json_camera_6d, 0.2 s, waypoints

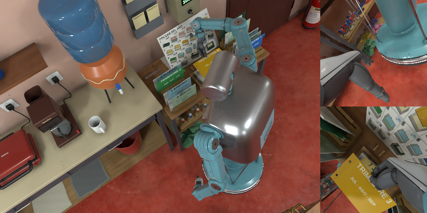R 313 -344 1794, 53 84 -10, -17 23 96, 0, tips 18 53 117, 21 64 127, 4 61 126. L 284 566 1854, 18 59 79, 4 80 -60, 96, tips 15 12 123, 21 -106 124, 4 -106 125. Base. Camera 2327, -17 -47 -87
{"right": {"position": [0.313, -0.344, 1.794], "rotation": [-0.833, 0.487, -0.263, -0.171, 0.226, 0.959], "gripper": 0.000, "thumb": [0.018, 0.053, 0.117], "index": [0.021, 0.064, 0.127], "middle": [0.004, 0.061, 0.126]}, "left": {"position": [0.284, 0.566, 1.854], "rotation": [0.984, -0.140, -0.114, 0.043, 0.797, -0.603], "gripper": 0.096, "thumb": [0.015, 0.012, 0.123], "index": [0.021, -0.106, 0.124], "middle": [0.004, -0.106, 0.125]}, "base": [0.000, 0.000, 0.000]}

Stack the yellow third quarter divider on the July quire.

{"right": {"position": [0.314, -0.341, 1.798], "rotation": [-0.826, 0.494, -0.270, -0.189, 0.209, 0.959], "gripper": 0.000, "thumb": [0.019, 0.061, 0.113], "index": [0.021, 0.058, 0.125], "middle": [0.005, 0.057, 0.125]}, "left": {"position": [0.284, 0.566, 1.854], "rotation": [0.984, -0.140, -0.114, 0.043, 0.797, -0.603], "gripper": 0.096, "thumb": [0.015, 0.012, 0.123], "index": [0.021, -0.106, 0.124], "middle": [0.004, -0.106, 0.125]}, "base": [0.000, 0.000, 0.000]}
